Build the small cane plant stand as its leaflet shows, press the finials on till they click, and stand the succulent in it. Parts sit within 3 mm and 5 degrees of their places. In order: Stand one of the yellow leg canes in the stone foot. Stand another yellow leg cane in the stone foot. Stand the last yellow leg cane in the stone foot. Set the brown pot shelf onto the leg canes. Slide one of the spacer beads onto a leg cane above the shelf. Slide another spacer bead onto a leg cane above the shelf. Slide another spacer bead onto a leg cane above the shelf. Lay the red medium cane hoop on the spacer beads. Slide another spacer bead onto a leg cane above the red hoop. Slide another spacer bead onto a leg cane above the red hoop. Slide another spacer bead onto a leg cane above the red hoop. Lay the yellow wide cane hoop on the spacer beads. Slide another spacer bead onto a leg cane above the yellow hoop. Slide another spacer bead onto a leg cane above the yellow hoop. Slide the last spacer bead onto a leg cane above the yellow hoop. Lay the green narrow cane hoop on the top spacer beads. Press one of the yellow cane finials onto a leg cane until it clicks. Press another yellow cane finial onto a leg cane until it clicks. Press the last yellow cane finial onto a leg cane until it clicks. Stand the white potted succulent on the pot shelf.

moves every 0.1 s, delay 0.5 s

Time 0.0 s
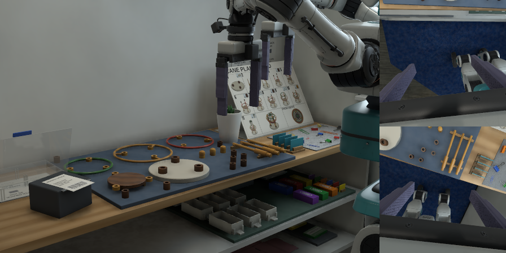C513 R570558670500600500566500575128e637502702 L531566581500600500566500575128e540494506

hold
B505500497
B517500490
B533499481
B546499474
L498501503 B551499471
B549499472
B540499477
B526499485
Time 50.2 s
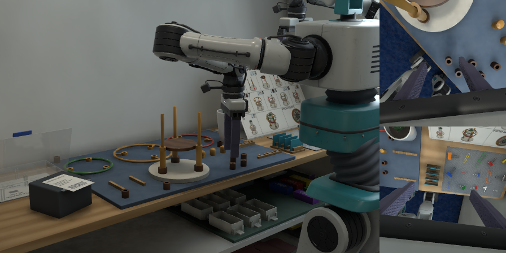C513 R596558727500600500579500562128e669508727 L534615645500600499485501599063e488524589

L499506501
L500513500
L500516500e500505504
L500515500e500503504
L500513500e500505503
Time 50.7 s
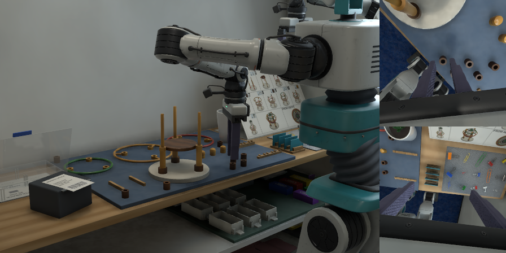C513 R596558727500600500579500562128e669508727 L535618648499600500485500599032e488526595

L500510500
L500505500
hold
L500500500
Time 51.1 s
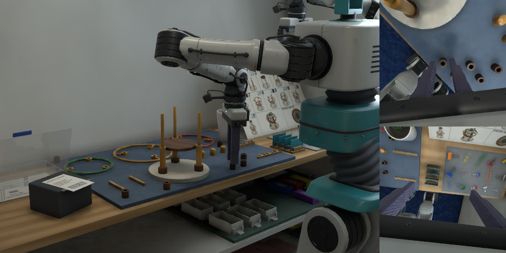C513 R596558727500600500579500562128e669508727 L535623648500600500485500599032e489528596

L500500500500500500468
hold
hold
hold
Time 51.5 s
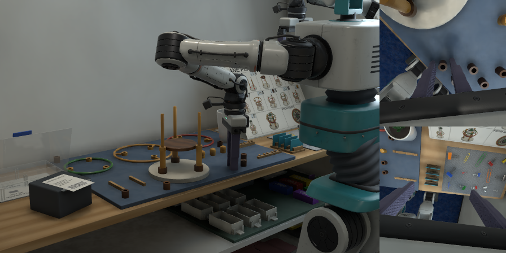C513 R596558727500600500579500562128e669508727 L535627648500600500485500599032e489530597

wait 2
L500497500
L500490500
L499483499500501500500
L497478497500503500500
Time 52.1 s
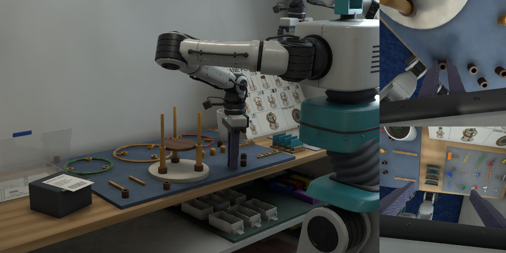C513 R596558727500600500579500562128e669508727 L535627648500600500485500599018e489530597

L493470495500506500500
L488460493500509500500
L485454492499511499500
L484453491499512500500e502480473
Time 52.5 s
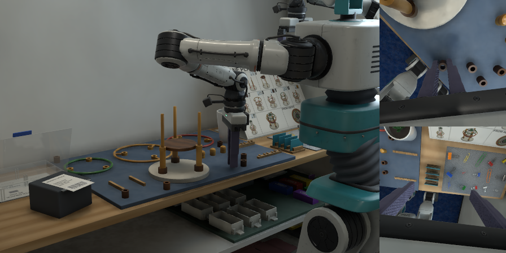C513 R596558727500600500579500562128e669508727 L535624648500600500485500599019e489529596

L483454490499513500500e503482473
L481454489499514500500e504486473
L479455488499513500500
L477456487499511500500
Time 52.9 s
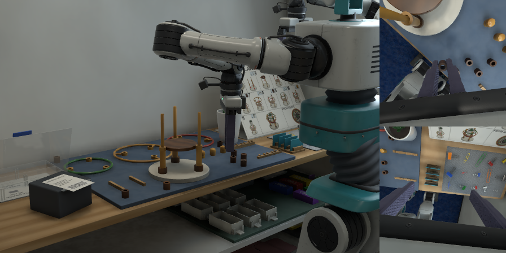C513 R596558727500600500579500562128e669508727 L531609646500600501496499600019e488523588

L475459486499509501500
L473463485499508501500
L475472486499506500500
L481483490499504500500
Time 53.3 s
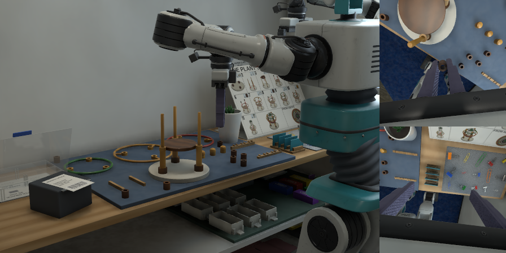C513 R596558727500600500579500562128e669508727 L523589641500600501516499599019e489515575

L488491494499503501500
hold
hold
hold
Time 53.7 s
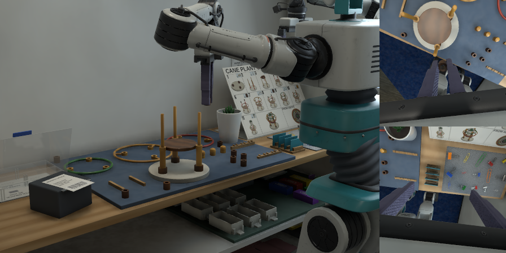C513 R596558727500600500579500562128e669508727 L512571635500600501530499595019e491514564

L500508500
L500515500
L500518500
L499519501501500500500e500504497
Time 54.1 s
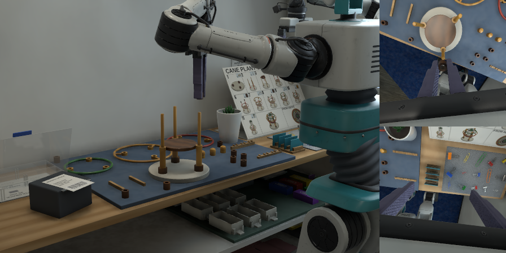C513 R596558727500600500579500562128e669508727 L508568633500600500533500594019e491515561

L500516501e500503497
L500511500e500503498
L500510500e500503499
L500511500
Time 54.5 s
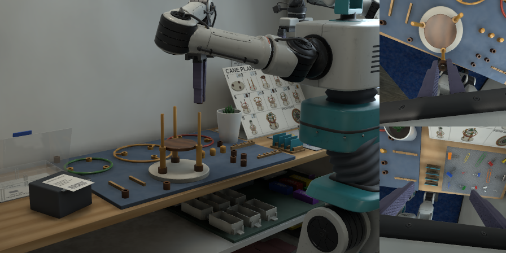C513 R596558727500600500579500562128e669508727 L507572633500600500533501594019e491516561

L500519500
L500528500
L500533500
L500534500
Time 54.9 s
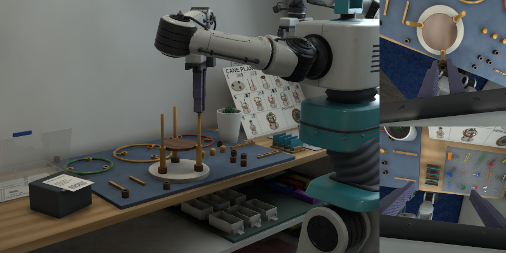C513 R596558727500600500579500562128e669508727 L507579633500600500533500594019e491517560

L500532500
L500527500
L500519500
L500511500e500499502
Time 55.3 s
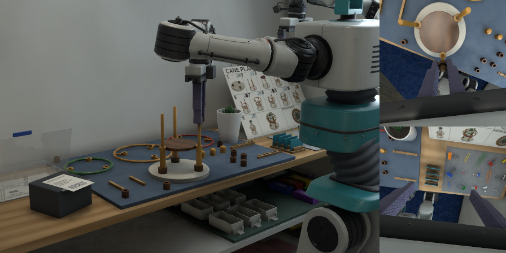C513 R596558727500600500579500562128e669508727 L507588633500600500533500594019e490520560

L500505500
hold
L500501500
hold
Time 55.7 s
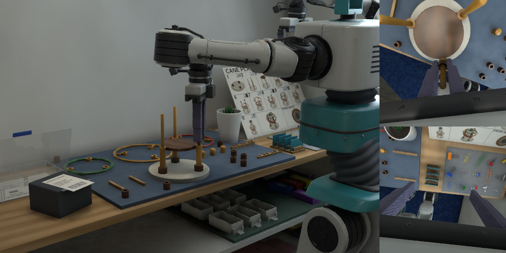C513 R596558727500600500579500562128e669508727 L507602633500600500533500594019e490524561

L500501500500500500514
hold
hold
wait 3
L500498500
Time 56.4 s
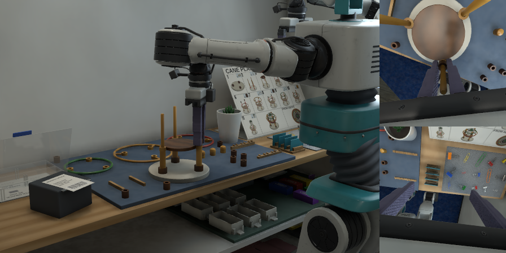C513 R596558727500600500579500562128e669508727 L507603633500600500533500594019e490524561

L500492500
L500484500
L501475498
L505472496500501500500
L518488498500503501500
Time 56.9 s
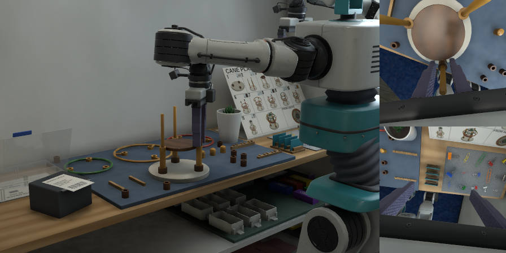C513 R596558727500600500579500562128e669508727 L507604633500600500533500594033e490524561

L532509503501506502500
L538519512502510504500
L537520521503513505500e493493543
L536521526503514505500e495492553
